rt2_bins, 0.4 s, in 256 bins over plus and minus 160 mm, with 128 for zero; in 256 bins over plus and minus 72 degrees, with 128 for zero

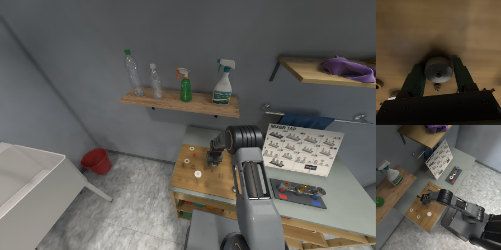R 512 114 26, 0 0 -100, 26 -97 0, 53. Base. Camera 21 184 808, 72 16 -68, 21 -98 0

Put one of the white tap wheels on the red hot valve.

0 128 128 128 128 128 128 168 128 128 128
